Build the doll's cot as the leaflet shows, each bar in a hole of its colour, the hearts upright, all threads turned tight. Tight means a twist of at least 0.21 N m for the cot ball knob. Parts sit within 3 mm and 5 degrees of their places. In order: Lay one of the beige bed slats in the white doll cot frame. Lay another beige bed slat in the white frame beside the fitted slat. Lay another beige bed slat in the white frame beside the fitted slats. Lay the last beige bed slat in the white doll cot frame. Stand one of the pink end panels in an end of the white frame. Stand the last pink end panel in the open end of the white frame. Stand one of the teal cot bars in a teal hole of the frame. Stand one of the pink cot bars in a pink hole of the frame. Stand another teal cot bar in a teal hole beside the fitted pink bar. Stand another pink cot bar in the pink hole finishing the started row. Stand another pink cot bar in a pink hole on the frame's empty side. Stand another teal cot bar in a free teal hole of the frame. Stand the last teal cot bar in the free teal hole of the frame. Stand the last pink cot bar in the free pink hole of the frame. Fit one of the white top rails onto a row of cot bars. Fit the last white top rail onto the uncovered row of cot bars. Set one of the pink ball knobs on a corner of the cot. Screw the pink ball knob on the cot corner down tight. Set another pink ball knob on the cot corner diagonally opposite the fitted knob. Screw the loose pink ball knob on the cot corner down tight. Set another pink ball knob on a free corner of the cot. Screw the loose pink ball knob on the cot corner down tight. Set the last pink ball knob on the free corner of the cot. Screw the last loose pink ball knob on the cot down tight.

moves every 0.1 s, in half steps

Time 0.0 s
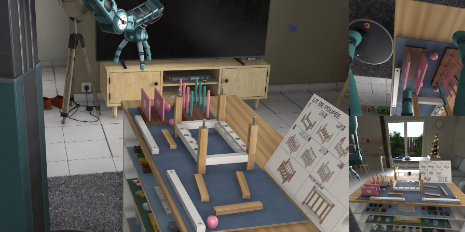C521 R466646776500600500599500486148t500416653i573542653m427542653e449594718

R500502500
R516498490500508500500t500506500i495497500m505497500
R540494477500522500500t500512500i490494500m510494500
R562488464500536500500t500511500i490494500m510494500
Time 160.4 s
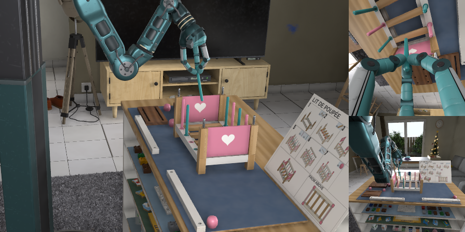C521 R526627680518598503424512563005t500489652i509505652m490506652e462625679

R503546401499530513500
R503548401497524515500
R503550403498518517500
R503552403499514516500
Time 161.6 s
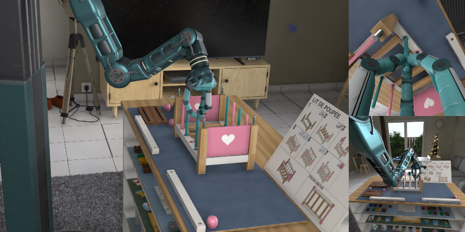C521 R526650639498600501443498582005t500489652i509505652m490506652e461626662

R502506500
R504510499
R502510500
R500510500
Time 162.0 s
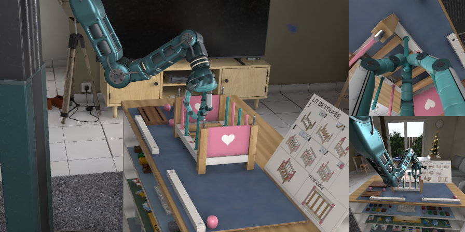C521 R527652639498600501443498582005t500489652i509505652m490506652e461626662

R500512500
R500516500
R500522500
R500526500
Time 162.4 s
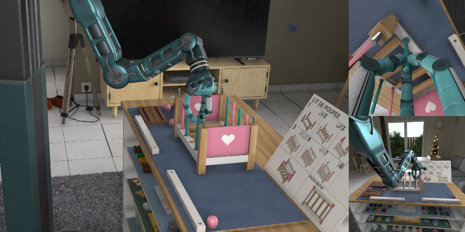C521 R527654639498600501443498582005t500489652i509505652m490506652e459627663

R500520500
R500512500
hold
R500504500
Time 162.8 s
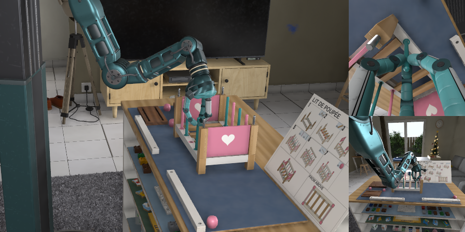C521 R527657639498600501443498582006t500488652i509505652m490506652e459627663

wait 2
Rt500504498i495497497m506496497
Rt500499500i499500500m501500500
Ri501500500m499500500
Rt500499500i501501500m499501500
Rt500498500i502501500m498501500
Rt500497500i502501500m498501500
Rt500491500i508505500m492504500
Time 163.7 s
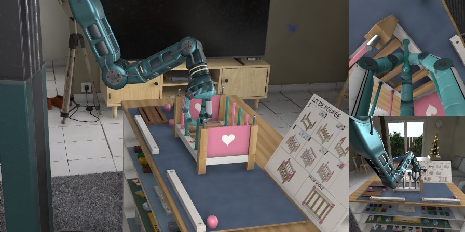C521 R527657639498600501443498582011t500486652i511507652m488507652e458627663

Rt500491500i509505500m492505500
hold
hold
hold
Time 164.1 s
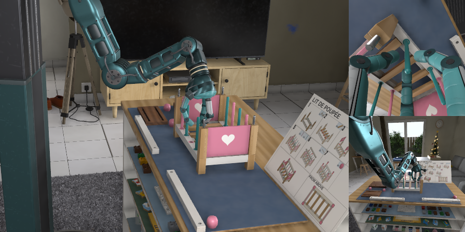C521 R527657639498600501443498582029t500477652i520511652m480511652e458627663

hold
R500492502
R500472502
R507454513
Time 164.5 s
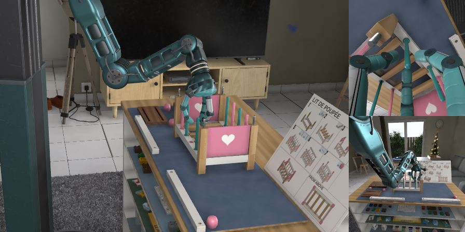C521 R527654639498600501443498582030t500477652i520512652m480512652e460627663

R519446533
R521458559500492500500
R510482584502482502500
R499500598503478503500
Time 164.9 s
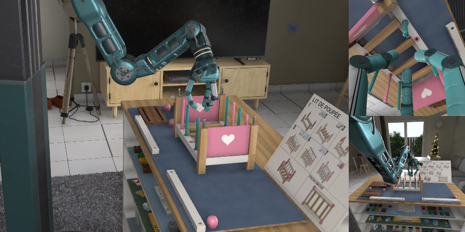C521 R530646651498600501438498578030t500477652i520512652m480512652e465625667

R496506603503476503500
R494508604505474503500
R495508601504474501500
R495508601504474501500
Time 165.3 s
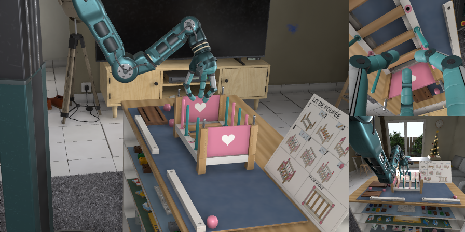C521 R529647673496600502424495565030t500477652i520512652m480512652e463625675

R495508601505474503500
R496508603505474503500
R496508603504476501500
R495510601504476501500
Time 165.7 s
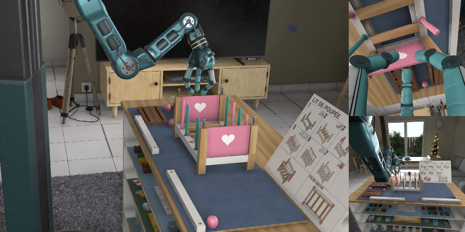C521 R528648693493600503414493551030t500477652i520512652m480512652e463624683

R497514601506476501500
R501528598506476501500
R504544591504480501500
R509560578504484501500
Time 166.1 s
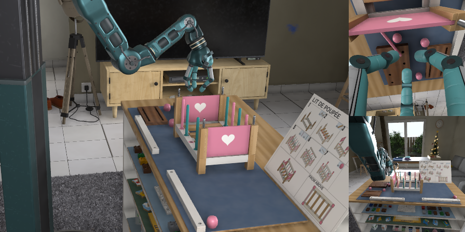C521 R527652715492600505407490534030t500477652i520512652m480512652e463622690

R512576565504488501500
R514584554502490500500
R515582548502492500500
R512572534
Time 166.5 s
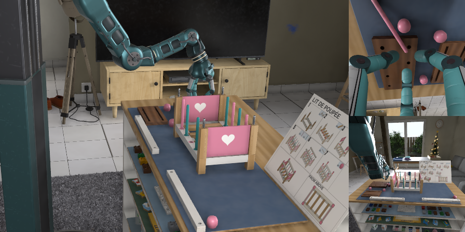C521 R530670730490599506404488525030t500477652i520512652m480512652e465620695

R507554515502498498500
R502536502
R500520498
R502508498
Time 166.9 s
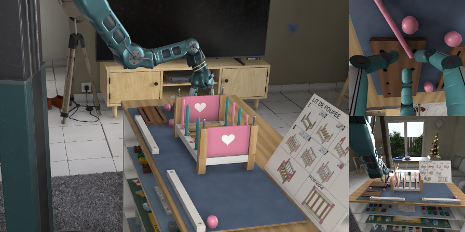C521 R531678732490599506403489524030t500477652i520512652m480512652e465620696

hold
hold
hold
hold
R500518500
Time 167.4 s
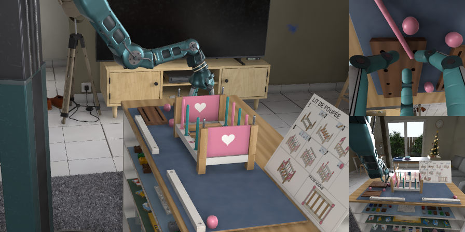C521 R531679732491599506403489524030t500477652i520512652m480512652e465620696

R500532498
R500532500
R500528500
R500524500
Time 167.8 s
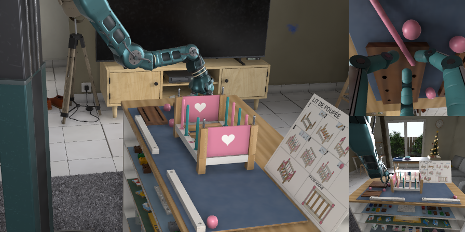C521 R531684732490599506403489524030t500477652i520512652m480512652e465619696

R500522500
R500514500
hold
Rt500499501
hold
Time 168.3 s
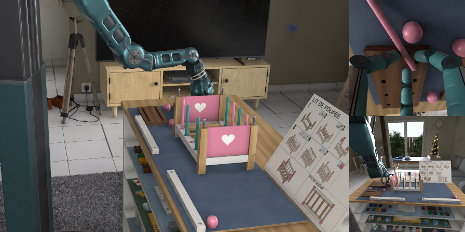C521 R531687732491599506403490524030t500477652i520512652m480512652e465619696

Rt500501501i498499500m502499500
R500508500t500504500i494496500m507496500
Rt500505500i492495500m504498500
R500510500t500505500i496498500m504498500
Rt500505500i496498500m504498500
